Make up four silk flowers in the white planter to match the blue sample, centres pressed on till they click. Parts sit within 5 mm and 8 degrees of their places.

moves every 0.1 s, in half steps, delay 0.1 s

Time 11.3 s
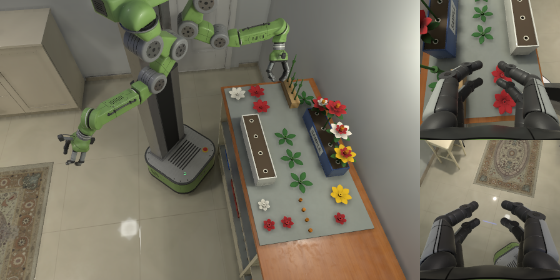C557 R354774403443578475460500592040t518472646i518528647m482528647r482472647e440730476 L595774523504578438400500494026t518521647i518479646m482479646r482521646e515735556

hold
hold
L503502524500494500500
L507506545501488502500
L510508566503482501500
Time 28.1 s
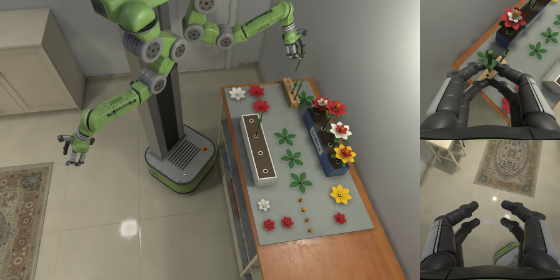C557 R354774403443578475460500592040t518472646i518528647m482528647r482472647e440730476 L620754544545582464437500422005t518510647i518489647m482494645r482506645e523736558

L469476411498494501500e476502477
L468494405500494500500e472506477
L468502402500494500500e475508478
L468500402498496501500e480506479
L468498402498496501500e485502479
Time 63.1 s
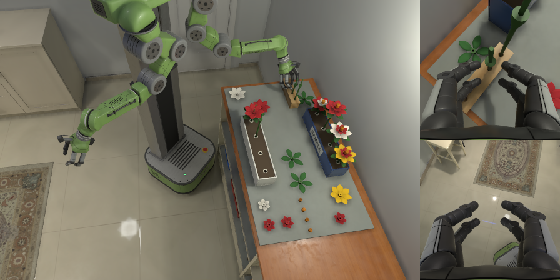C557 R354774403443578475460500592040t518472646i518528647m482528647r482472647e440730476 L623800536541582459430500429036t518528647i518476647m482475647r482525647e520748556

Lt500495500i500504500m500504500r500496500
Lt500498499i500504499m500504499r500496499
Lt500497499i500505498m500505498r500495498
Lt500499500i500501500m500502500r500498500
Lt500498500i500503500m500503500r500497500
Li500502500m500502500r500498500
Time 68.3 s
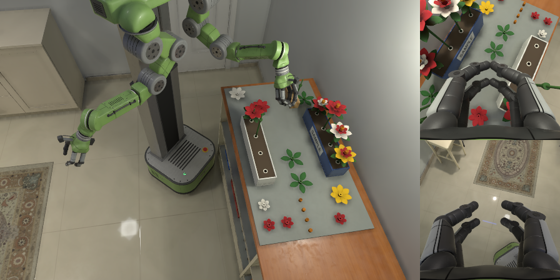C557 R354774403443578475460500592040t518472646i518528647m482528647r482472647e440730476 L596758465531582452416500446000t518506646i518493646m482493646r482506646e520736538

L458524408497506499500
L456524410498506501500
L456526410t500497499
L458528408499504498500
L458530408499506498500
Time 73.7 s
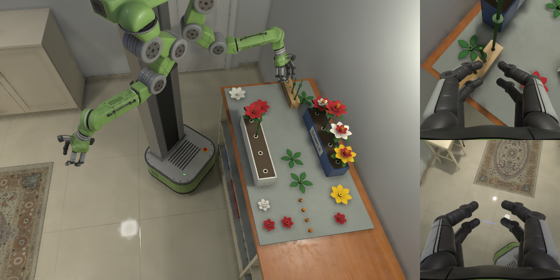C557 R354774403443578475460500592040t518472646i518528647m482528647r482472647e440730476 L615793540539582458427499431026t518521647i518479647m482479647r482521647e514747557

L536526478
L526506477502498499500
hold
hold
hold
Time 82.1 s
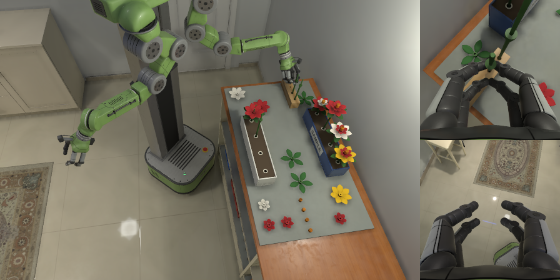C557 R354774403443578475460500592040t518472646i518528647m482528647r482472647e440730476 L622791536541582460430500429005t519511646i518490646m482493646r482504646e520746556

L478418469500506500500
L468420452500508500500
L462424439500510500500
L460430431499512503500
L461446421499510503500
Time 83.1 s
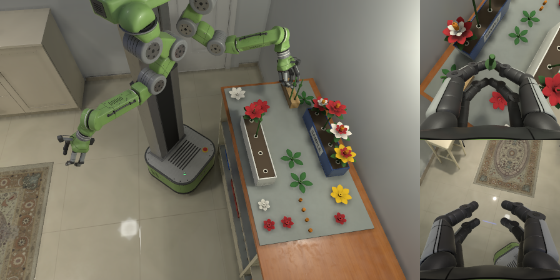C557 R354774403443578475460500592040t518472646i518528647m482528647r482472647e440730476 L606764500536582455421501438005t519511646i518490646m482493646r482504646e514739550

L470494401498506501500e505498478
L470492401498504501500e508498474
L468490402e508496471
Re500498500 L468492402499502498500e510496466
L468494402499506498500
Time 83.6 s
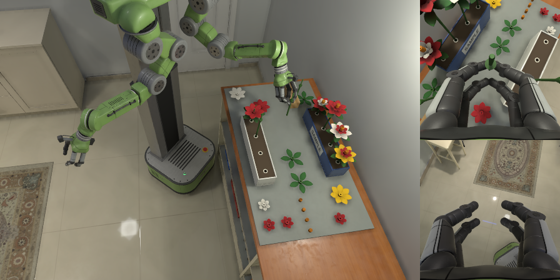C557 R354774403443578475460500592040t518472646i518528647m482528647r482472647e440731476 L598762473534582454419500441005t519511646i518490646m482493646r482504646e516738543

L465498402498510501500
L462502404498512501500
L461508406499512498500
L461514406499508498500
L461520409498506501500
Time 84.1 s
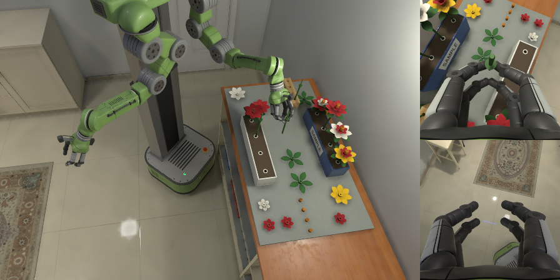C557 R354774403443578475460500592040t518472646i518528647m482528647r482472647e440730476 L588763446530582451414501448005t519511646i518490646m482493646r482504646e519736532

L459524410498506501500
L457528411497506499500
L458530413497508499500
L458532416499510498500
L459532422499512498500
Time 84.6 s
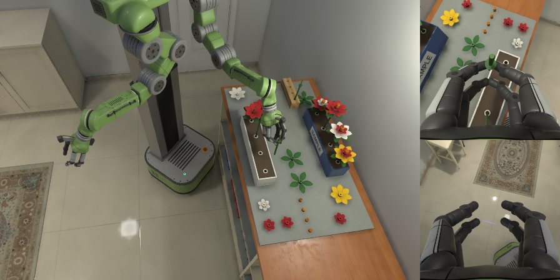C557 R354774403443578475460500592040t518472646i518528647m482528647r482472647e440730476 L577771421527582449411500454005t519511646i518490646m482493646r482504646e520734519

L464532433498514501500
L475530452498510501500
L485528472
L492516491497502499500
hold
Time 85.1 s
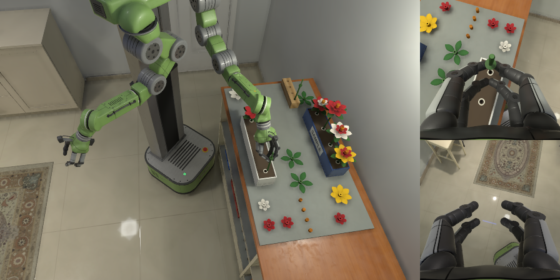C557 R354774403443578475460500592040t518472646i518528647m482528647r482472647e440730476 L570779407523582448408500461005t519511646i518490646m482493646r482504646e521732509

L500498504
hold
hold
L501506502
L501514502
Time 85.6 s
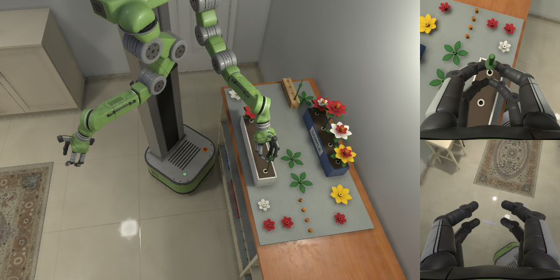C557 R353774403443578475460500592040t518472646i518528647m482528647r482472647e440730476 L570779407523582447408500461005t519511646i518490646m482493646r482504646e521733509

L501516502
L501516502
L499520503
L498526504
L499534506
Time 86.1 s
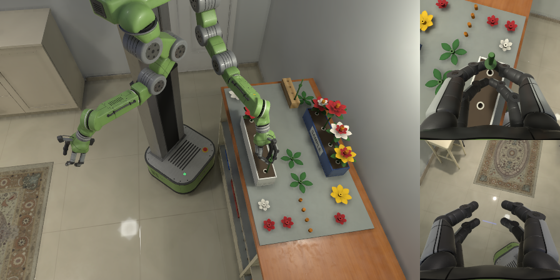C557 R354774403443578475460500592040t518472646i518528647m482528647r482472647e440730476 L570784406523581447408500461003t519510646i518491646m482493646r482504646e521734509

L499544506
L499546506
L497544507
L500536507
L499528506
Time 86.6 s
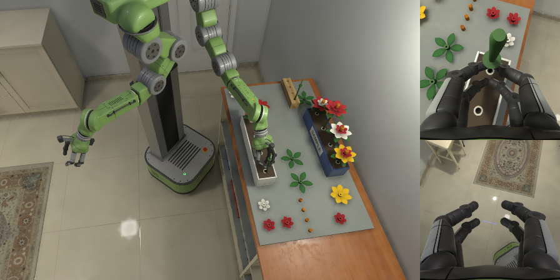C557 R353774403443578475460500592040t518472646i518528647m482528647r482472647e440730476 L570794407523581446408500461003t519510646i518491645m482493646r482504646e521736509

L499516506
Li500508497m500514494r500487493
hold
Lt500500502i500500502m500503500r500501500
L499498503i500500502
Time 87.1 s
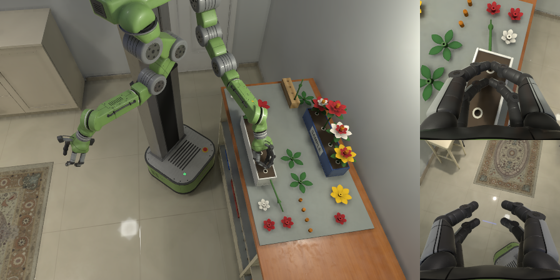C557 R354774403443578475460500592040t518472646i518528647m482528647r482472647e440730476 L570797407523582447408500461000t519507645i518495644m482493646r482504646e521737509

Lt500498502i500502502
Lt500499500i500501500m500503499r500496499
Lt500495497i500507496m500509496r500490496
Lt500496498i500506497m500508497r500492497
hold
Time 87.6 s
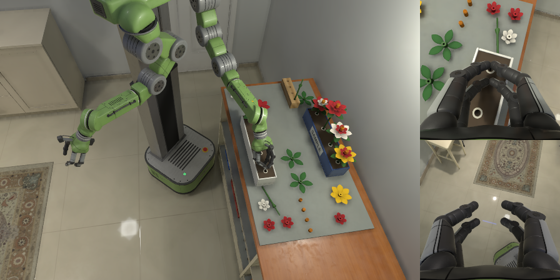C557 R354774403443578475460500592040t518472646i518528647m482528647r482472647e440730476 L570797407523582447408500461000t519507646i518494646m482493647r482505647e521737509

hold
hold
Lm500507497r500494497
hold
Li500505498
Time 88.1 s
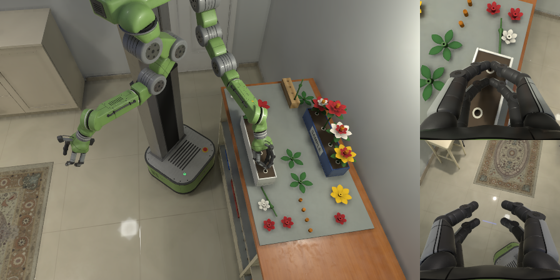C557 R354774403443578475460500592040t518472646i518528647m482528647r482472647e440730476 L570797407523582447408500461000t519507647i518494646m482493647r482505647e521737509

Lm500506497r500494497
hold
L502492503t500497498i500504498r500495497
L511474503t500502499i500499499m500499499r500501499
L524454504t500510500i500490500m500490500r500511500
L542438514500498500500t500514500i500485500m500484500r500516500
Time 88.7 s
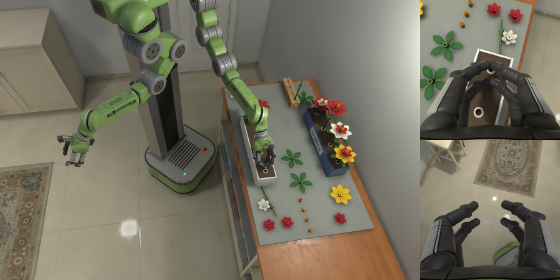C557 R354774403443578475460500592040t518472646i518528647m482528647r482472647e440730476 L571795407523582447408500461000t519507646i518494646m482493646r482506647e521736509

L555434529500492500500
L560452555500482500500t500506500i500492501m500492500
L559476577500474500500r500503500
L560496587500472500500
L563502588500474500500
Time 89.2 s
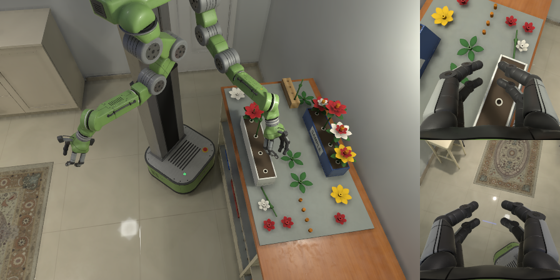C557 R354774403443578475460500592040t518472646i518528647m482528647r482472647e440730476 L583783415527582449412500453026t519521646i518479647m482478646r482522647e524734514

L565502587500476500500m500501500r500499500
L566498584502478499500
L555502586502478499500
L543504589500474500500
L530506594500468500500
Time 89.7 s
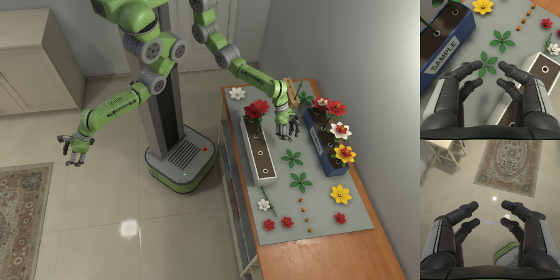C557 R354774403443578475460500592040t518472646i518528647m482528647r482472647e440730476 L601783440539581457426500433027t519521646i518479647m482479646r482521647e525737524

L522508597502462499500
L517510600503460501500
L515510601500462500500
L513510602500462500500
L514510604502462499500
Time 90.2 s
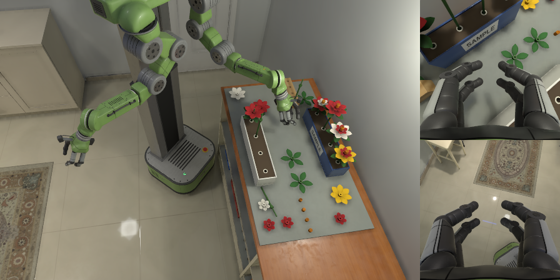C557 R353774403443578475460500592040t518472646i518528647m482528647r482472647e440730476 L608785466550582471451499413027t519521646i518479647m482479646r482521647e519741535

L513508605503462501500
L511506606503462501500
L510506604502462499500
L507506604500462500500
L505504605500462500500
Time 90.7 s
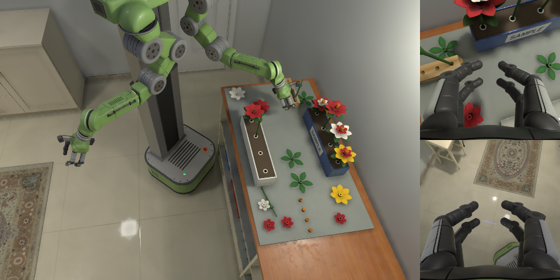C557 R354774403443578475460500592040t518472646i518528647m482528647r482472647e440730476 L612787494557582490483500401027t519521646i518479647m482479646r482521647e513743544

L509502602502462499500
L522502585503470501500e506506506
L539502563503478501500
L546502537
L543498516
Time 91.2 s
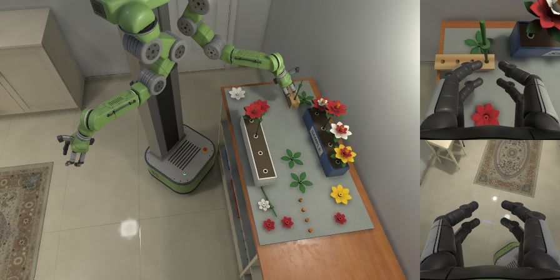C557 R353774403443578475460500592040t518472646i518528647m482528647r482472647e440731476 L617789518557582507512500401027t519521646i518479647m482479646r482521647e513744547

L522500505
hold
L497498502
hold
hold
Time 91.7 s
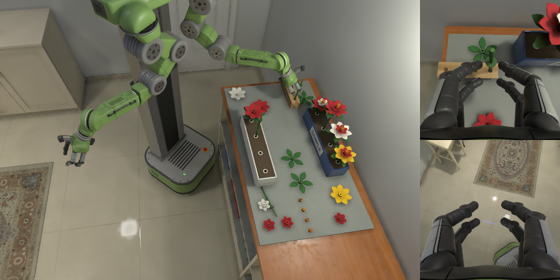C557 R354774403443578475460500592040t518472646i518528647m482528647r482472647e440731476 L623789520556582508514501401027t519521646i518479647m482479646r482521647e517743546

L500500500
hold
hold
L499500503
hold
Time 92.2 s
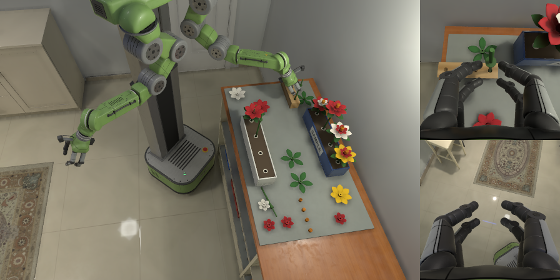C557 R354774403443578475460500592040t518472646i518528647m482528647r482472647e440731476 L623789520557582508514501401027t519521646i518479647m482479646r482521647e517743546

hold
Li500501500
L500500500t500496500i500506500m500504500r500495500
L502498499499498498500
L502498499t500496500i500506500m500505500r500495500
L503498501t500496500i500506500m500505500r500495500
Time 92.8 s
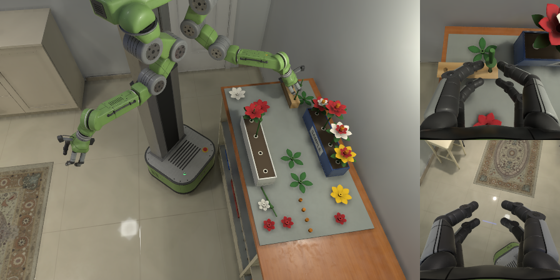C557 R354774403443578475460500592040t518472646i518528647m482528647r482472647e440731476 L623789520557582508514500401020t519519646i518483647m482482646r482518647e517743546

Lt500496500i500506500m500505500r500495500
L501498502t500496500i500506499m500505500r500495500
Lt500496500i500506499m500505500r500495500
Lt500501500i500501500m500505500r500495500
Lt500501500m500505500r500495500
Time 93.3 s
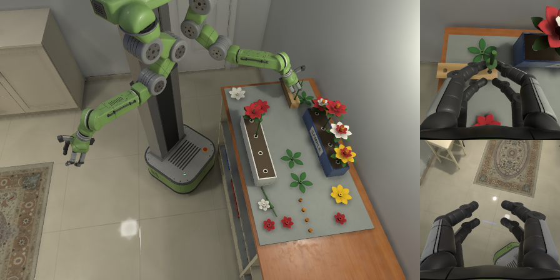C557 R354774403443578475460500592040t518472646i518528647m482528647r482472647e440731476 L624789520557582508514500401008t519514647i518490647m482489647r482511647e518743546

Lm500505500r500495500
Lt500499500i500503499m500501500r500499500
Lt500495498i500508497m500505497r500495497
Lt500491497i500513495m500509495r500490495
Li500512495m500510495r500489495
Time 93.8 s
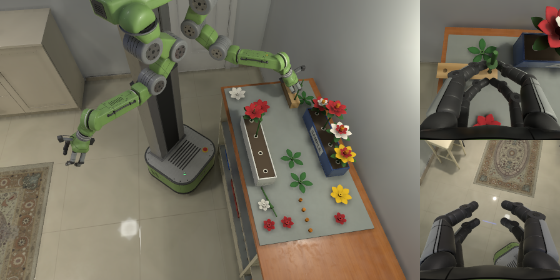C557 R354774403443578475460500592040t518472646i518528647m482528647r482472647e440731476 L624789520557582508514500401008t519515647i518491647m482493646r482507647e518743546

Lt500491497i500512495
Lm500510496r500489495
hold
L500496500i500513494m500511495
L501484502t500491496
L499466503
L497442502r500488494
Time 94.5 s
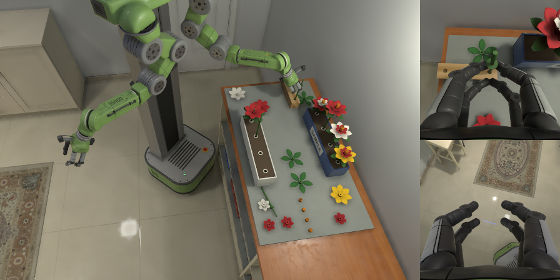C557 R354774403443578475460500592040t518472646i518528647m482528647r482472647e440731476 L624787520557582508514500401005t519513646i518492646m482494646r482505646e518743546

L494424499498502501500
L480414494498506501500
L463412490500510500500
L452412483500512500500
L448414476501514502500
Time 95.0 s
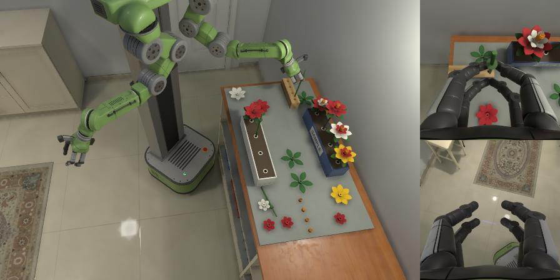C557 R354774403443578475460500592040t518472646i518528647m482528647r482472647e440731476 L620768519558582505510499401005t519513646i518492646m482494646r482505646e516738546

L445424461501516502500
Re500498500 L445438445501516502500e492490491
Re500496500 L451456427500516500500e501500483
L459474415498516501500e505496478
L466488406499516503500e508492471
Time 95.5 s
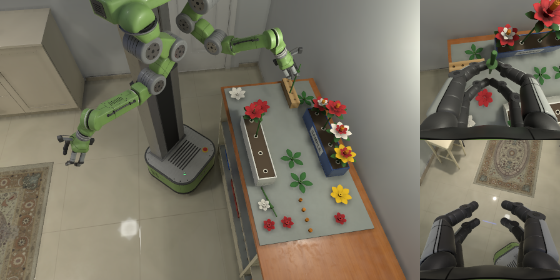C557 R353774403443578475460500592040t518472646i518528647m482528647r482472647e440731476 L606750506558581498496500400005t519513646i518492646m482494646r482505646e513734545

L468498405501516502500e511494468
L469502404500514500500
L469500404498514501500
L469500404498516501500
L469502404498516501500
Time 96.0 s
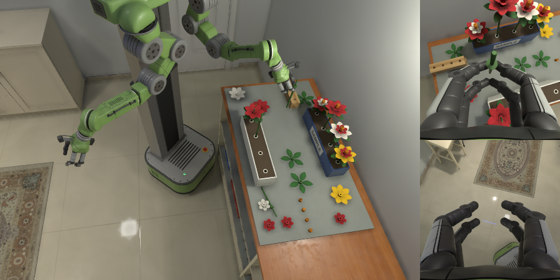C557 R354774403443578475460500592040t518472646i518528647m482528647r482472647e440731476 L598749480557582490483500401005t519513646i518492646m482494646r482505646e515732536

L469500404498514501500
L470500406497514499500
L467504408497516499500
L463508410498516501500
L455514415500516500500
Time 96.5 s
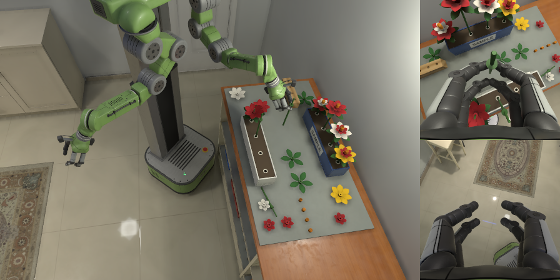C557 R354774403443578475460500592040t518472646i518528647m482528647r482472647e440731476 L590750454555582483470500405005t519513646i518492646m482494646r482505646e517729524

L446524423499518498500
L435538439497516499500
L428548455498514501500
L430552470498514501500
L439548477498514501500
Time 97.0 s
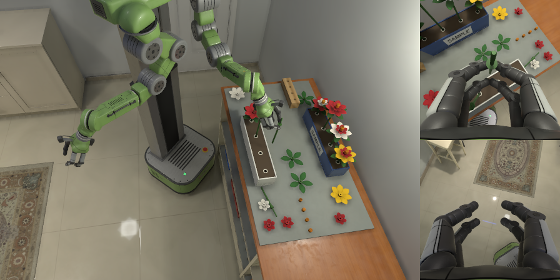C557 R354774403443578475460500592040t518472646i518528647m482528647r482472647e440731476 L574758434552582476457500410005t519513646i518492646m482494646r482505646e513730517

L456542485
L473534491498504501500
L487518498
L497506502
hold
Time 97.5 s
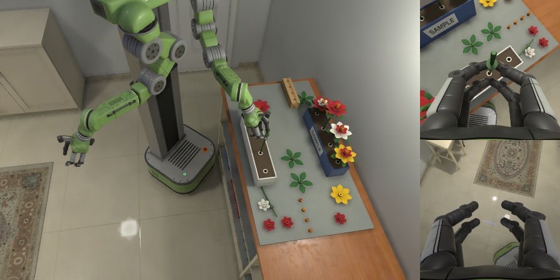C557 R353774403443578475460500592040t518472646i518528647m482528647r482472647e440731476 L564768430550582472452499413005t519513646i518492646m482494646r482505646e509734519

hold
hold
hold
L499498506
L499496506
hold
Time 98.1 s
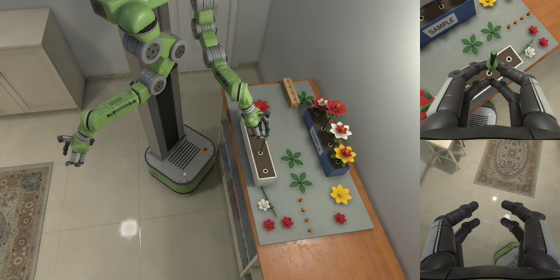C557 R354774403443578475460500592040t518472646i518528647m482528647r482472647e440731476 L564768430550582472451499413005t519513646i518492646m482494646r482505646e509734519

hold
L500498504
hold
L500500504
L503504505
L503508505
L500508504
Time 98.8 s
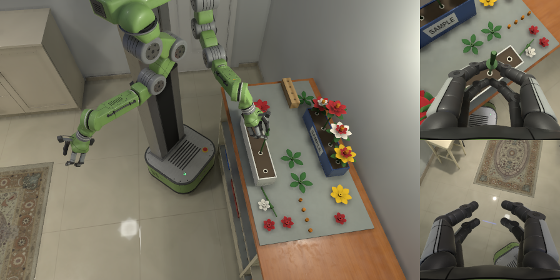C557 R354774403443578475460500592040t518472646i518528647m482528647r482472647e440731476 L564769430550582472451499413005t519513646i518492646m482494646r482505646e509734519

L499510503
L499512503
L499516503
L498522504
L498530504
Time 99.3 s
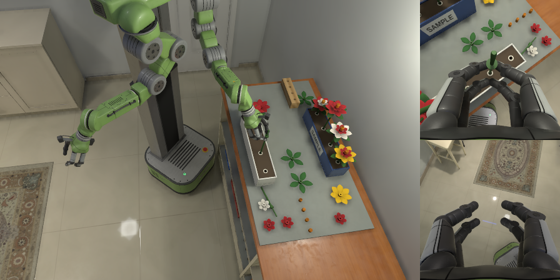C557 R354774403443578475460500592040t518472646i518528647m482528647r482472647e440731476 L564773430550582472451499413005t519513646i518492646m482494646r482505646e509735520

L499538506
L498540504499502498500
L498538504
L498532504
L498526504
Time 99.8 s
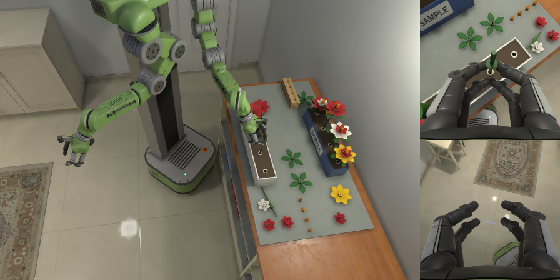C557 R354774403443578475460500592040t518472646i518528647m482528647r482472647e440731476 L564783430550582471451500413005t519513646i518492646m482494646r482505646e509739521

L499516503
hold
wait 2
Lt500496498i500507497m500506497r500494497
Lt501500500i500501500m500501500r500499500
Lt500501500i500499500m500499500r500501500
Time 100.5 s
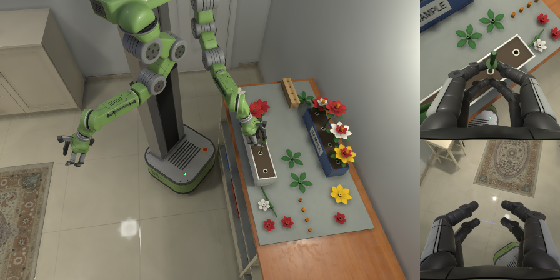C557 R354774403443578475460500592040t518472646i518528647m482528647r482472647e440731476 L564786430550582471451499413005t519513646i518492647m482494646r482505646e508740522

L499500503t500501500i500498500m500498500r500502500
Lt500502500i500498500m500498500
Lt500502500i500497500m500497500r500503500
Lt500508500i500490500m500489500r500512500
Li500489500m500488501r500513501
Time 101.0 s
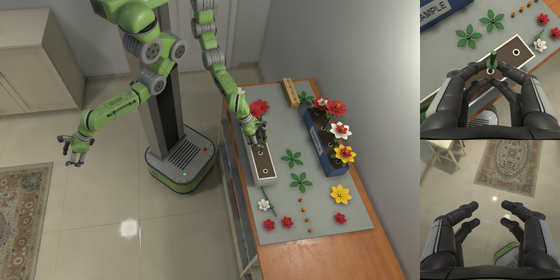C557 R354774403443578475460500592040t518472646i518528647m482528647r482472647e440731476 L564786430550582471451499413011t519516647i518489647m482491646r482508646e508740522

Lt500504500
Lm500495500r500506500
hold
hold
L491496508m500499500
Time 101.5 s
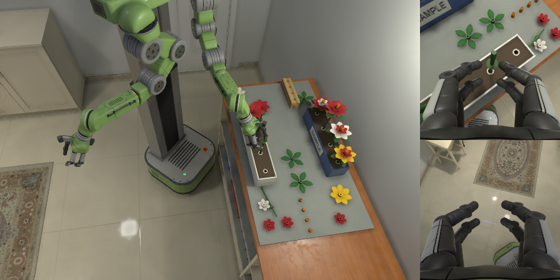C557 R354774403443578475460500592040t518472646i518528647m482528647r482472647e440731476 L564786430550582471451499413028t519522647i518478647m482479646r482521646e508740522

L475494517
L473476517501498502500
L488444503
L509418488502498503500
L524406478
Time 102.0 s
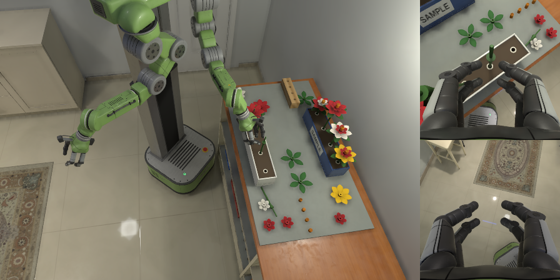C557 R353774403443578475460500592040t518472646i518528647m482528647r482472647e440731476 L560778432549582472451499413028t519522647i518478647m482478646r482522646e507739523

L539406483503498505500
L552410496504498507500
L560436522503498505500
L567476553500498504500
L569506575500498504500
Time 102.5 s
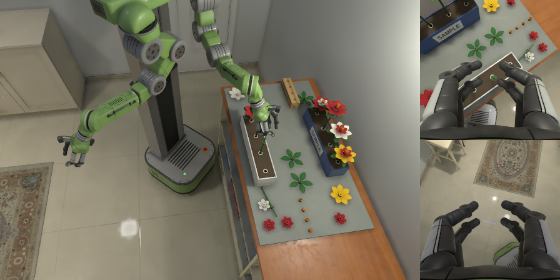C557 R354774402443578475460500592040t518472646i518528647m482528647r482472647e440731476 L573758431546585475453500412028t519522647i518478647m482478646r482522646e514728515

L567518583502498503500
L566520584502498503500
L563520583502498503500
L563518583502498503500
L563516583502498503500
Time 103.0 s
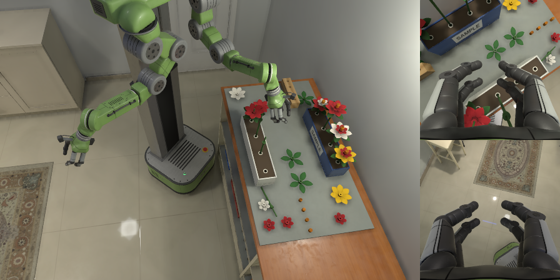C557 R354774403443578475460500592040t518472646i518528647m482528647r482472647e440731476 L589762451543587476454499411028t519522647i518478647m482478646r482522646e519731525

L564518585502498503500
L564516585502498503500
L564516585504498502500
L566516581504498502500
Re500498500 L566518581502498503500e531508516
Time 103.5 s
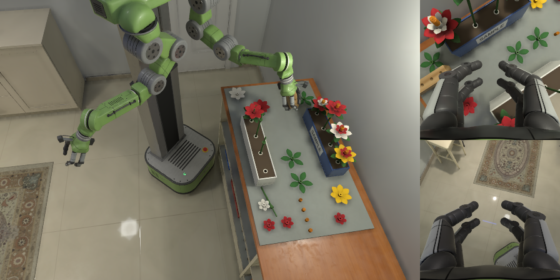C557 R354774403443578475460500592040t518472646i518528647m482528647r482472647e440731476 L608768475540589479455499411028t519522647i518478647m482478646r482522646e523733533

L566518581502498503500
L565516582502498503500
L561514585
L558518587503498501500
L554528584504498502500
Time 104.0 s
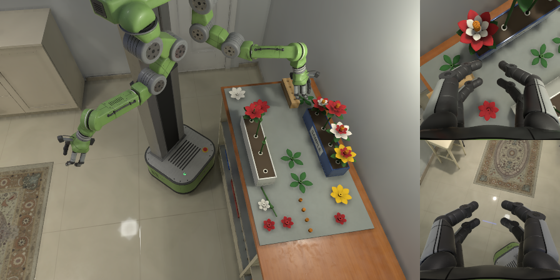C557 R354774403443578475460500592040t518472646i518528647m482528647r482472647e440730476 L626773497537591481456499410028t519522647i518478647m482478646r482522646e532733538

L550542577502498503500
L547558570502498503500
L543572563502498503500
L542578557
L540580553503498501500
